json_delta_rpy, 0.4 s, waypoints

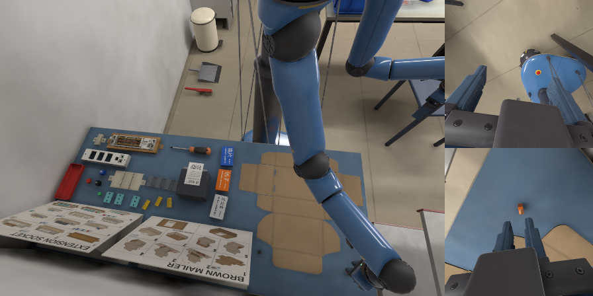R 580 -323 63, -1 0 -100, -2 -100 0, 20. L 388 360 107, 0 0 -100, 0 -100 0, 94. Base. Camera 330 -563 921, -40 21 -89, 63 77 -10

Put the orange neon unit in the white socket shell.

{"right": {"position": {"x": 14.6, "y": -5.4, "z": -4.1}, "rotation": {"roll": -0.2, "pitch": -0.8, "yaw": -1.1}}, "left": {"position": {"x": -0.4, "y": 0.1, "z": 0.1}}, "base": {"forward": -0.5, "left": 0.0, "turn_left": 0.0}}
